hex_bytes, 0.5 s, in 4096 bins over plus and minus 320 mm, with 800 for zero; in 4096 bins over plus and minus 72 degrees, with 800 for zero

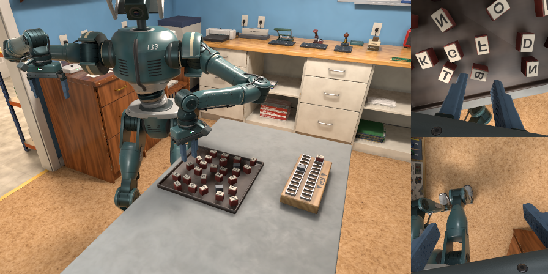R -592 412 1051, 0 100 0, -100 0 9, 110. L -62 568 855, 0 100 0, -81 1 -58, 32. Base. Camera 1488, 0 50 87, 100 1 0

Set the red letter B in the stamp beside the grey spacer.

8008008008008008000008107FA8688018017F1B5D800800800
